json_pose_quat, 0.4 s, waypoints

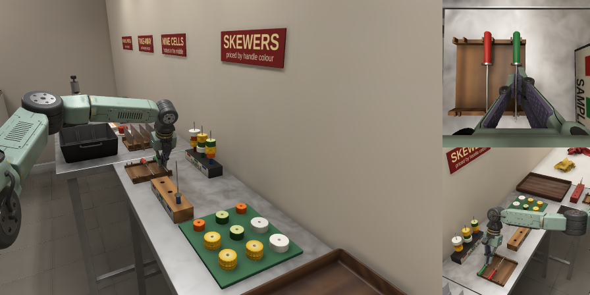R 723 446 34, 2 41 -91, 100 -6 0, 2. Camera 359 -573 489, 50 79 -35, 84 -54 0
{"arm": {"position": [0.723, 0.446, 0.034], "rotation": [0.144, -0.712, -0.670, -0.152], "gripper": 0.002}}

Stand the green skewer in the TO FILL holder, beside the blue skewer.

{"arm": {"position": [0.723, 0.446, 0.041], "rotation": [0.144, -0.712, -0.670, -0.153], "gripper": 0.000}}
